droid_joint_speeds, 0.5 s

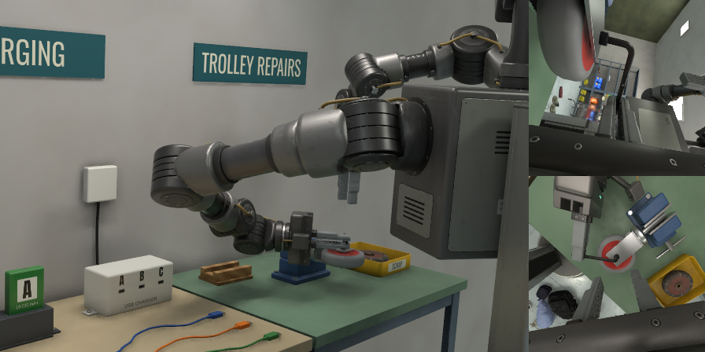R joints 117 -18 -112 74 -66 33 90, 493 105 1071, 1 1 -100, 100 7 1, 40. L joints 67 49 -101 95 -10 62 140, 422 134 984, -38 -93 0, 0 0 100, 6. Torso joints 767. Base. Camera -1016 755 1352, 95 -28 -15, -28 -96 6

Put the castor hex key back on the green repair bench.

[0.00, 0.01, 0.00, 0.01, 0.00, 0.00, 0.00, 0.63, -0.08, 0.05, 0.07, 0.10, 0.06, -0.17, 0.05, 1.00, 0.000, 0.000, 0.000, 0.000]
